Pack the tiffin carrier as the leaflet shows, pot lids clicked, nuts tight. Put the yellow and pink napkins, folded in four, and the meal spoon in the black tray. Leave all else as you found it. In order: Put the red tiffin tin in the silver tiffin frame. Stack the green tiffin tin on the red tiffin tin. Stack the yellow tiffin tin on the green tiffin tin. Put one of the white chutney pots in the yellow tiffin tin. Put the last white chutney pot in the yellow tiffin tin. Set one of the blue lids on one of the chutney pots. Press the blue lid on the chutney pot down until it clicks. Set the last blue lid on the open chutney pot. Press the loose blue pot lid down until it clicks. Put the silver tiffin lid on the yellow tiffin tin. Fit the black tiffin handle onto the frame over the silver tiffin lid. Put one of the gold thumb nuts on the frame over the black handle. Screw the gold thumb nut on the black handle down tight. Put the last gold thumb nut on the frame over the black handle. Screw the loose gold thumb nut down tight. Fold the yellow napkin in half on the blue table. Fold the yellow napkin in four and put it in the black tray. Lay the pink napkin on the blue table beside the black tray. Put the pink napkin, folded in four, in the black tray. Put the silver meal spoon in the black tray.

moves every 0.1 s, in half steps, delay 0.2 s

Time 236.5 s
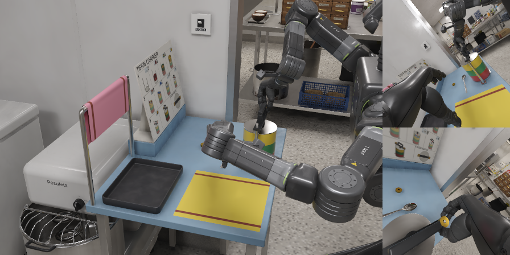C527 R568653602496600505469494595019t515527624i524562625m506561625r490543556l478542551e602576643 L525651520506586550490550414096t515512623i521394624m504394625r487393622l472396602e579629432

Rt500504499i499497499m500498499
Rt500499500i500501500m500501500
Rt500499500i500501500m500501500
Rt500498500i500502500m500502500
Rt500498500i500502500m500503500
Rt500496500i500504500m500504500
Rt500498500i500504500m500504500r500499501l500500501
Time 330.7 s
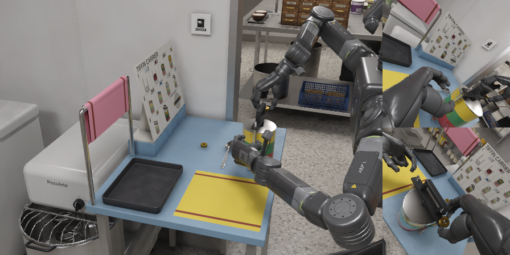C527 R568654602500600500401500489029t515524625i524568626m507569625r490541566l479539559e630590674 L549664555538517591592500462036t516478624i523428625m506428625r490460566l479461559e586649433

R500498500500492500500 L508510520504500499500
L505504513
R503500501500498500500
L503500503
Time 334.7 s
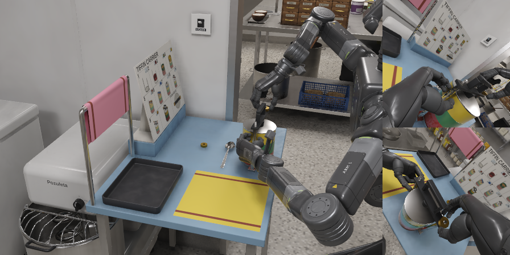C527 R568654602500600501401500485029t515524625i524569626m507569625r490541566l479539559e630590674 L554669568538514592592500462020t516472624i523437625m506437625r490460566l479461560e579654441

Lt500496500i500505500m500505500
Lt500496500i500505500m500505500
Lt500501500i500506500m500501500
Lt501493498i499503499m500503498r500500499
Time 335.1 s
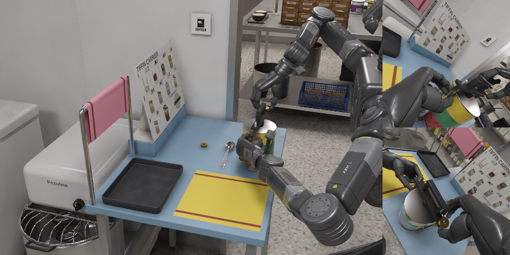C527 R568654602500600501401500485029t515524625i524569626m507569625r490541566l479539559e630590674 L554669568538514592592500462011t515468624i524442626m506442626r490460566l479461560e579654441

Lt502485495i498506497m499507496r500500497l500500497
Lt502477492i498509495m499510495
Lt502479492r500500497
Li498510496m499511495r500500497l501500498
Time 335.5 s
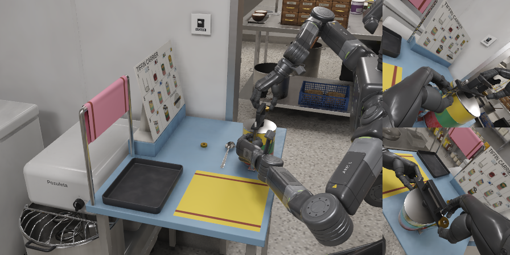C527 R568654602500600501401500485029t515524625i524569626m507569625r490541566l479539559e630590674 L554669568538514592592500462008t515467624i523444626m506443625r490460565l479461558e579654441

Lr500500497l501499498
Lt502480493r500500497l501499498
Lr500500497l500500498
Rt500502500i500497500m500499500
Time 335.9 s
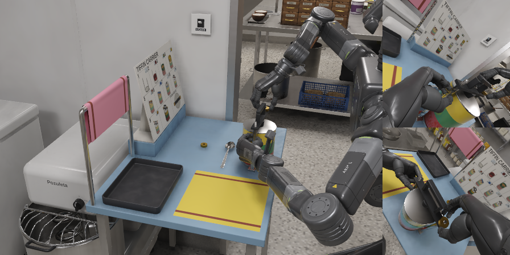C527 R568654602500600501401500485029t515524625i524569626m507569625r490541566l479539559e630590674 L554669569538514592592500462007t515466624i523444625m506443625r490460561l479460555e579654441

Rt500505500i500494500m500495500 Lr500499497l500500498
Rt500505500i500494500
Rt499500500i500494500m500495500
Ri500494500m500495500 Lr499499499l500499499
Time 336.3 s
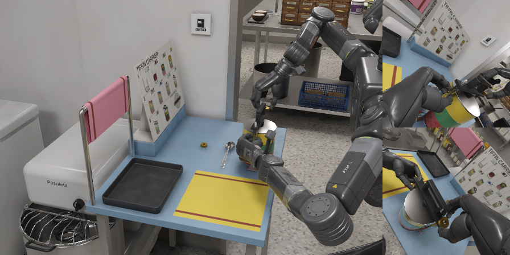C527 R568654602500600501401500485024t515526625i524565626m507566625r490541566l479539559e630590674 L554669569538514592592500462007t515466624i523444625m506443625r491460558l479460553e579654441

Rt500506498i499497499m500498499
Rt503529490i498488495m499489495r500500498l500500499
Rt506546478i496480491m498481490r500500497l500500497 Lr500499499l500499499
Rt508552470i496475488m498476487l501500497
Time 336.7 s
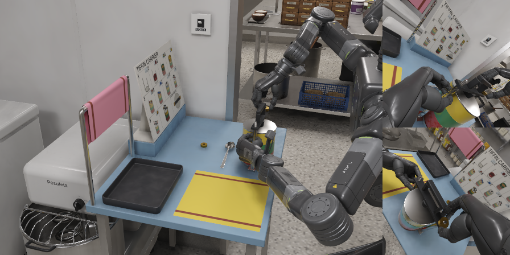C527 R568654602500600501401500485021t515526624i524561626m507563625r490541566l479539559e630590674 L554669569538514592592500462007t515466624i523444625m506443625r490459557l478459552e579654441

Rr500500497
Ri496474487m500476487r500500497l501501498
Rt508550470l500500498
Rm498475486r500500497l500500498 L500498500
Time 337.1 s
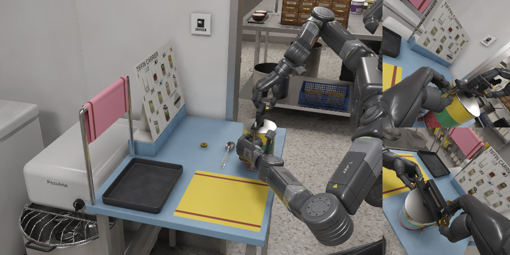C527 R568654602500600500401500485018t515529624i522560625m507563625r490540562l479539556e630590674 L554669569538514592592500462007t515466624i523444625m506443625r490458556l478458551e579654441

Ri495475488l500500498
Rr500501497l500501498
R498498501498504501500
R498498501498516501500
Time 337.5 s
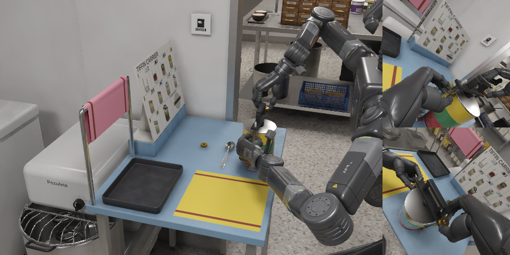C527 R568654602500600501401501485016t515530624i525559625m505562625r491540559l479540553e630590674 L554669569538514592592500462007t515466624i523444625m506443625r490458556l478458551e579654441

R496498501500524500500r499501498l500501499
R496498501502528499500e477480481
R496498501501526502500
R497498503501516502500
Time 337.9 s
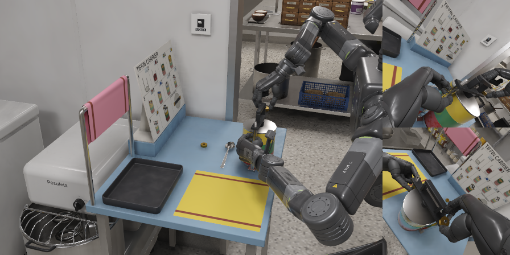C527 R568654602501600500400501496016t513530624i525559625m504562625r490542557l478541552e627588672 L554669569538514592592500462007t515466624i523444625m505443625r490458556l478458551e579654441

hold
R497498503 Lt501481493r500499500
hold
R497498503500502500500t513550470r500501499l500500499
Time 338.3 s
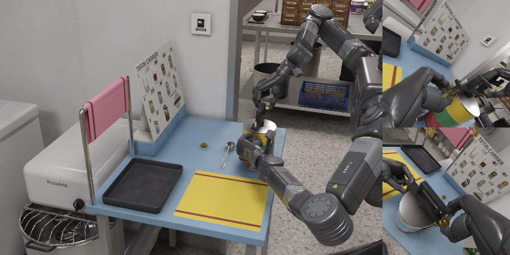C527 R568654602500600500400500505015t511530624i525558625m504562625r490542556l478542551e626587671 L554669569538514592592500462007t514466624i523444625m505443625r490457556l478458551e579654441

R497498503500512500500
R497498503500522500500
R497498503500528500500
R498498505500530500500t516550469i494476487
R498498505502522499500
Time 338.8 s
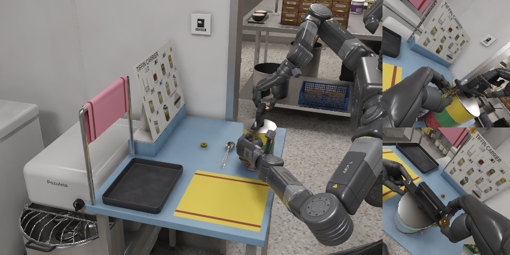C527 R568654602500600500401500514015t509530623i525558625m505563625r490543555l478542551e623586669 L554669569538514592592500462007t514466624i523444625m505443625r490457556l478458551e579654441

hold
hold
R498496505500516500500t519550469i493477488m500474485
R498496505500526500500
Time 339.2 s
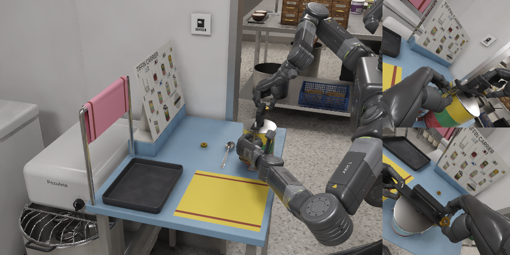C527 R568654602501600500403500525014t508530623i526556624m505563625r490543555l478542551e621585667 L554669569538514592592500462007t514466624i523444625m505443625r490457556l478458551e579654441

R498498505501532502500
R500498506501530502500t520550468i494476487e480484476
R500496506500520500500
Rt522550468
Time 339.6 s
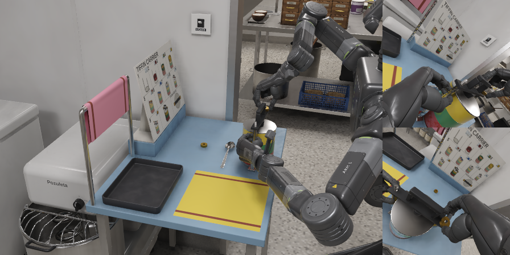C527 R568654602500600500408500540014t507530623i525557624m505563625r490543555l478542551e617583663 L554669568538514592592500462007t514466624i523444625m505443625r490457556l478458551e579654442

hold
hold
R500498506502514499500
R501498508502524499500
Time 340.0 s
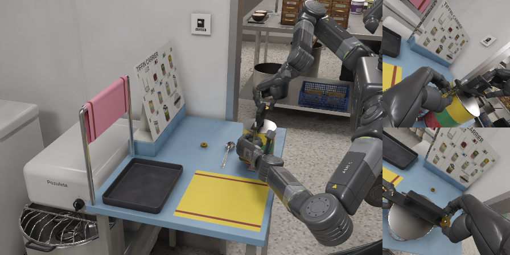C527 R568654601500600500410500544015t507530623i524557624m505563625r490543555l478542551e616582662 L554669568538514592592500462007t514466624i523444625m505443625r490457556l478458551e579654442

R501498508500528500500
R501498508500528500500
R503496507500520500500t523550467i495475486
hold
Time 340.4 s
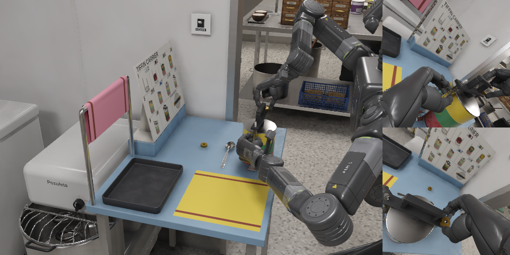C527 R568654601500600500417500555015t506530623i524557624m505563625r490543555l478542551e613581659 L554669568538514592592500462007t514466624i523444625m505443625r490457556l478458551e579654442

hold
R503498507502514499500
R503498507502524499500
R503496507500530500500
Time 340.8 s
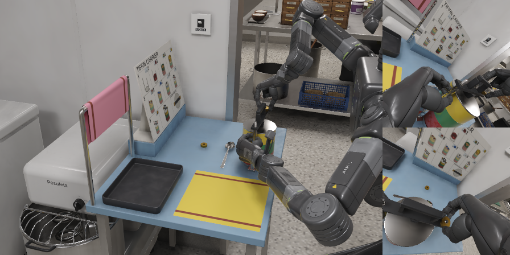C527 R568654601500600500420500560015t506531623i524557624m505564625r490543555l478542551e612581657 L554669569538514592592500462007t514466624i523444625m505443625r490457556l478458551e579654442

R501496508500528500500t524550468m499472484
R501496508500520500500
hold
R503496507
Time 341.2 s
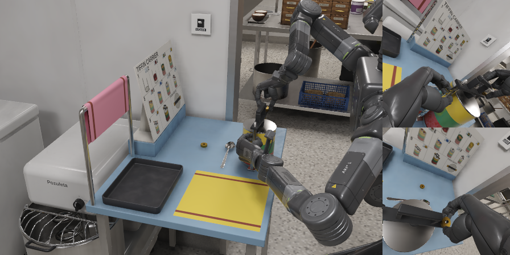C527 R568654602500600500430500571014t504531623i524555624m506564625r490543555l478542551e609580654 L554669569538514592592500462007t514465624i523443625m505443626r490457556l478458551e579654442

hold
Ri495477488m498471483
Rt516529490i497488495m499484493
Rt500501500i499500500m500499500
Rt500499500i500501500m500501500
Rt501499500i500502500m500502500
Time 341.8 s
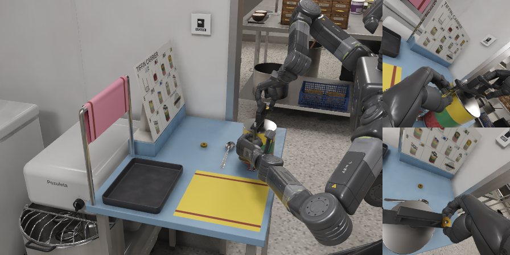C527 R568654602500600500431500572014t503530623i525555624m506564625r490543555l478542551e609580654 L554669569538514592592500462007t514465624i523443625m505443626r490457556l478458551e579654442

Rt501500499i500501499m500503500
Rt501499499i500502499m500503500
Rt506493500i500510500m500508500r500499504l500499503
Rt510492501i500514501
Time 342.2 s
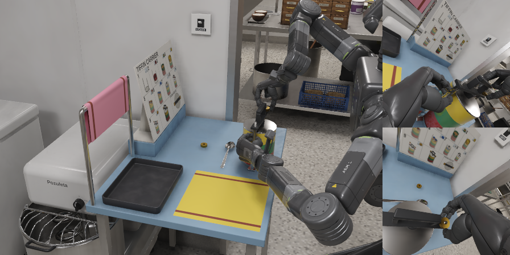C527 R568654602500600500432500574021t503527623i525559624m506566625r490543555l478542551e609580654 L554669569538514591592500462007t514465624i523444625m505443626r490457556l478458551e579654442

Rt510495502i499511501m500504500r500498507l501498506
Rt506500501i499504501m500499500r500499504l501499503
Rt503502501
Rr500500502l500500502
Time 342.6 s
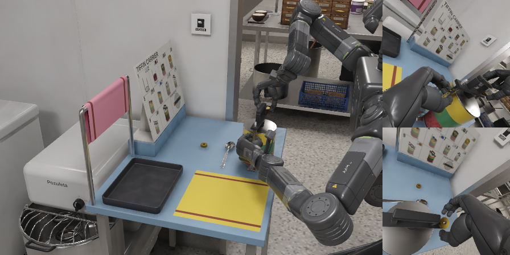C527 R568654602500600500432500574038t513520624i524572625m506573625r490541561l478540555e609580654 L554669569538514592592500462007t514466624i523444625m505443626r490457556l478458551e579654441

Rr500500502
Rt501501500r500500502
Rr500500502l501500502
Rr500500502 Lt500486495i499508497m500509496
Lt500495499i500503499m500503499
Lt500501500i500499500m500499500
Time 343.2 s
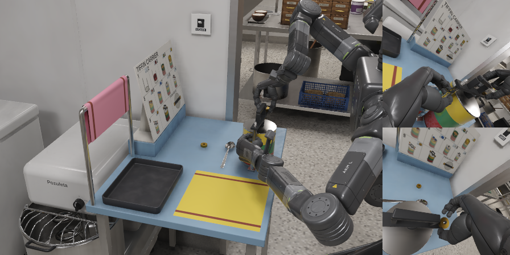C527 R568654602500600500432500574034t515522624i524571625m506571625r490541566l479539559e609580654 L554669568538514592592500462009t514467624i523443625m506443626r490457556l478458551e579654441

Lt500501500i500498500
Lt500501500i499498500m500498500
Lt500502500i500498500m500498500
Lt500505500i500494500m500493500r500501501l500501501
Lt500511500i500488500m500488500r500502504l500500503
Lt501512500i500486500m500486500l500501504
Lt501508500r500501507l501503504
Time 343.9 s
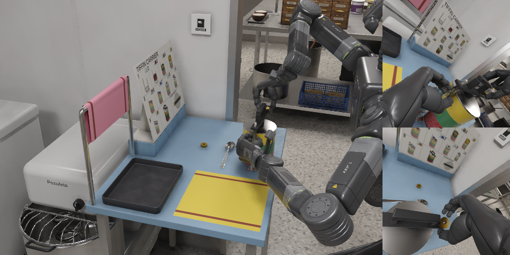C527 R568654602500600500432500574034t515522624i524571625m506571625r490541566l479539559e609580654 L554669568538514592592500462018t514471624i523438625m506437626r490458557l478459552e579654441

Ll501502505
Lr500500504
Lr500500502
Lr500500502l500500502
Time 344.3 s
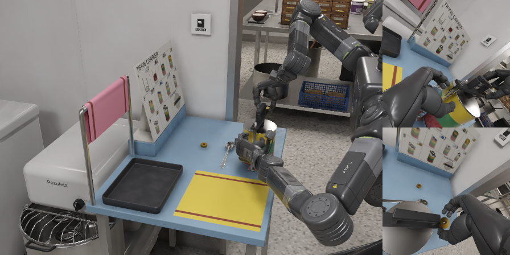C527 R568654602500600500432500574034t515522624i524571625m506571625r490541566l479539559e609580654 L554669568538514592592500462040t515481624i523426625m506425626r490459564l479461557e579654441

hold
hold
R501492502 L497496488
R501484502 L490494474
R503474501 L484492461
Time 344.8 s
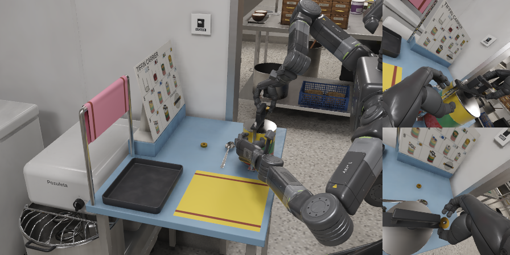C527 R568654602500600500432500574034t515522624i524571625m506571625r490541566l479539559e609580654 L553669568538514592592500462041t515481624i523426625m506425626r490459566l478461560e580654441

R504468500 L481492452
R502466499e514480497 L479490452
R501466502 L475490458499502503500
R502470506 L472488473492504507500
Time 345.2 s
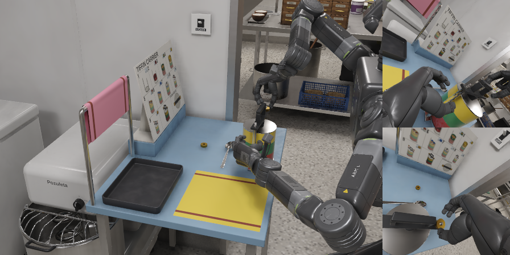C527 R568648602500600500432500574034t515522624i524571625m506571625r490541566l479539559e612577655 L549667558538514592592500462041t515481624i523426625m506425626r490459566l478461560e588655436

R504474511498498501500i500501500m500501500 L473488485486506512500e475454491
R506480519493492505500 L474486493479508517500
R509486527488488509500t500499500 L474486500476510520500
R513490533486486512500i500501500m500501500 L474486504474512521500
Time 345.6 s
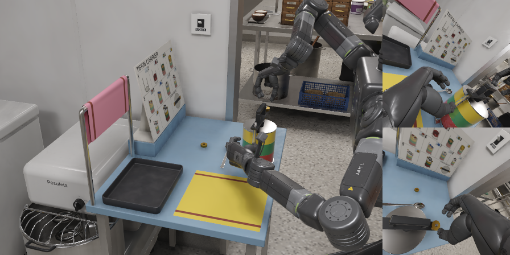C527 R568642604499600498431501572035t515522624i524572625m506572625r490541566l479539559e617576658 L544666554540525588591503458041t515481624i523426625m506425626r490459566l478461560e584647434

R515492537484484515500t500498500m500501500 L473486507472512522500
R514494535484484515500t500499500 L471486507472510522500
R513496533486484512500t500499500i500501500m500501500 L471486509475510523500
R513500532486486512500t500499500 L471488509474512521500
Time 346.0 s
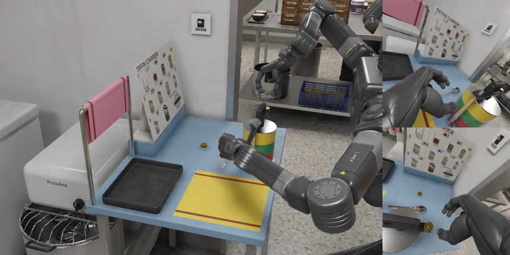C527 R570641611490599487423501564037t515521624i524573625m506573625r490541566l479539559e631583671 L537664554541548578586508449041t515481624i523426625m506425626r490459566l478461560e576637436

R512502530486486512500i500502500m500501500 L471488509474512521500
R511504528484486513500t500499500m500501500 L471486507474510521500
R512506523483486511500 L471486509475510523500
R511508517481490512500 L471486509475512523500
